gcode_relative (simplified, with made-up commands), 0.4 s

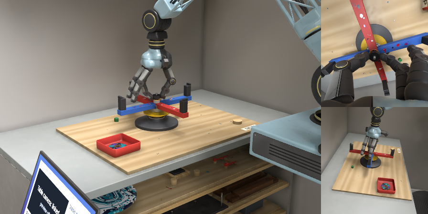R 740 128 134, 0 1 -100, 31 95 1, 25, tips 0 -25 175, 30 97 175, 0 23 177, -30 99 175. Camera -524 1038 559, 77 -57 -29, -59 -81 0

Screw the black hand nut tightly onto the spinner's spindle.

G91 G1 X0.2 Y0.2 Z-0.1 A-0.2 B0.1 C-41.4 S9.8
M100 (index) 0.0 -1.7 0.4
M100 (ring) 0.0 -3.8 1.2
